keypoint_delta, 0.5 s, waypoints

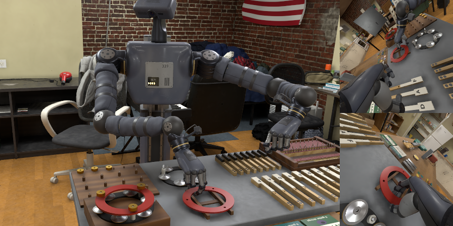R 98 561 1066, 0 100 0, 62 0 -78, 24, tips 15 26 125, 24 65 126, 6 66 126, -10 40 66, -21 39 60. L 383 453 1135, 0 100 0, 82 0 57, 31, tips 16 -15 107, 16 -79 108, 6 -44 74, -9 -40 66, -21 -39 59. Base. Camera 584, 1 27 96, 100 -3 0

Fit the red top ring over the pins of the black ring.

R500497500511499486489499514t503529488i497486495m500487494r500500495l501501496 L500500500496500498503500503t500500500i500500500m500500500r500500500l500500500 B500500500
